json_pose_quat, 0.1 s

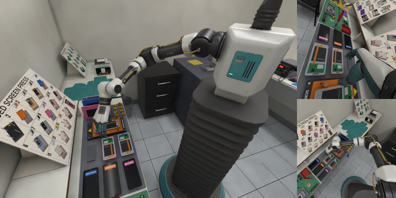R 386 -494 104, 0 0 -100, 89 45 0, 81, tips 15 -2 124, 24 95 125, 6 95 125, -10 40 66, -21 39 60. Base. Camera 692 -21 702, -67 -44 -60, -57 82 3
{"arm": {"position": [0.386, -0.494, 0.104], "rotation": [0.002, 0.525, 0.851, 0.002], "gripper": 0.081, "thumb": [0.015, -0.002, 0.124], "index": [0.024, 0.095, 0.125], "middle": [0.006, 0.095, 0.125], "ring": [-0.010, 0.040, 0.066], "little": [-0.021, 0.039, 0.060]}, "base": [0.000, 0.000, 0.000]}

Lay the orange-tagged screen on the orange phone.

{"arm": {"position": [0.415, -0.459, 0.104], "rotation": [0.005, 0.614, 0.789, 0.005], "thumb": [0.015, -0.001, 0.124]}}
